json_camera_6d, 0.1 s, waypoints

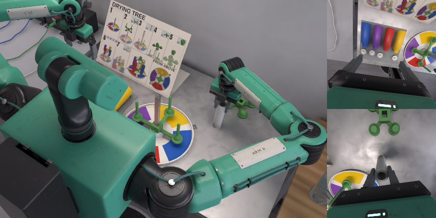R 230 -8 1324, -3 63 78, 85 42 -31, 35. L -308 -222 1262, -2 62 78, 85 42 -31, 110. Base. Camera 1141, 4 -62 -78
{"right": {"position": [0.230, -0.008, 1.324], "rotation": [0.521, -0.651, 0.552, 0.853, 0.423, -0.307], "gripper": 0.035}, "left": {"position": [-0.308, -0.222, 1.262], "rotation": [0.521, -0.662, 0.540, 0.854, 0.418, -0.310], "gripper": 0.110}, "base": [0.000, 0.000, 0.000]}

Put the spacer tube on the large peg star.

{"right": {"position": [0.231, -0.021, 1.309], "rotation": [0.527, -0.653, 0.544, 0.849, 0.433, -0.302], "gripper": 0.000}, "left": {"position": [-0.308, -0.222, 1.261], "rotation": [0.520, -0.659, 0.543, 0.854, 0.415, -0.315], "gripper": 0.110}, "base": [0.000, 0.000, 0.000]}
